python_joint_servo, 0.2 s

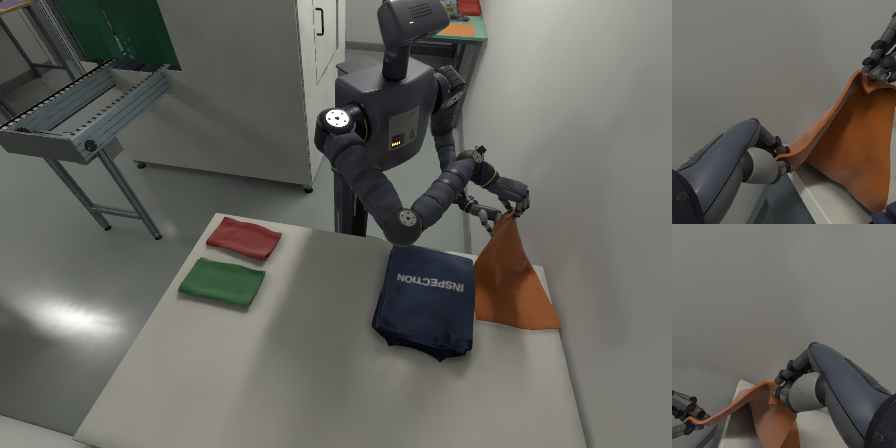R joints 74 8 -89 112 17 -77 77, 472 158 1054, 34 21 -92, 78 48 40, 0, tips 17 38 125, 21 54 127, 3 52 126, -13 47 122, -28 49 109. L joints -23 34 -25 104 75 35 12, 440 216 866, 78 -57 -27, -63 -69 -37, 0, tips 15 -42 125, 22 -52 126, 3 -47 125, -13 -47 121, -28 -49 109. Torso joints 760. Base. Camera 712 -673 1767, -54 38 -75, 58 81 -1
right.servo_j([1.300, 0.136, -1.557, 1.962, 0.299, -1.347, 1.346])
right.gripper.move(0.000)
right.move_thumb(0.017, 0.038, 0.125)
right.move_index(0.021, 0.054, 0.127)
right.move_middle(0.003, 0.052, 0.126)
right.move_ring(-0.013, 0.047, 0.122)
right.move_little(-0.028, 0.049, 0.109)
left.servo_j([-0.401, 0.589, -0.438, 1.823, 1.302, 0.616, 0.216])
left.gripper.move(0.000)
left.move_thumb(0.015, -0.042, 0.125)
left.move_index(0.022, -0.052, 0.126)
left.move_middle(0.003, -0.047, 0.125)
left.move_ring(-0.013, -0.047, 0.121)
left.move_little(-0.028, -0.049, 0.109)
torso.move(0.760)
base.move(0.000, 0.000, 0.000)

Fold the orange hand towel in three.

right.servo_j([1.311, 0.161, -1.543, 1.970, 0.319, -1.335, 1.332])
right.move_thumb(0.019, 0.073, 0.106)
right.move_index(0.019, 0.031, 0.116)
right.move_middle(0.005, 0.041, 0.120)
right.move_ring(-0.013, 0.048, 0.122)
left.servo_j([-0.372, 0.691, -0.462, 1.835, 1.244, 0.574, 0.266])
left.move_thumb(0.019, -0.077, 0.106)
left.move_index(0.019, -0.032, 0.117)
left.move_middle(0.005, -0.038, 0.120)
base.move(0.000, 0.000, 0.001)
